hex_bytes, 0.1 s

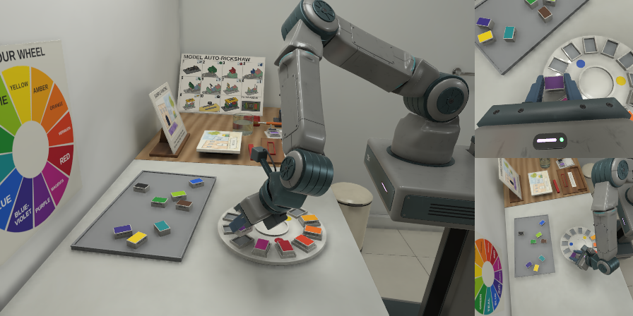R 27 400 629, -43 76 49, 74 -2 67, 36. Base. Camera 463, 1 37 93, 100 -4 0

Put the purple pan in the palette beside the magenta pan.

7D07FE836800800800B6B800800800
